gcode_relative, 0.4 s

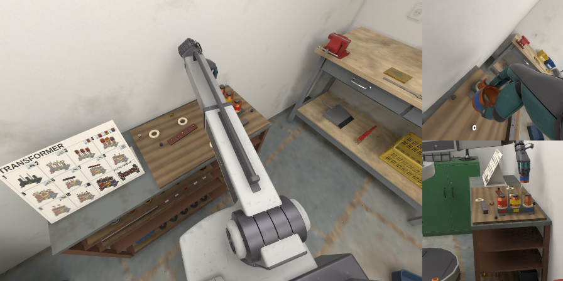R 835 -98 220, 0 1 -100, 35 -94 -1, 50, tips 16 13 122, 22 78 123, 4 80 123, -13 72 119, -28 73 107. Base. Camera 23 148 837, 54 -18 -82, -32 -95 0

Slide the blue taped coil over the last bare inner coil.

G91 G1 X22.5 Y-85.3 Z13.3 A0.0 B0.0 C0.0 S35.9
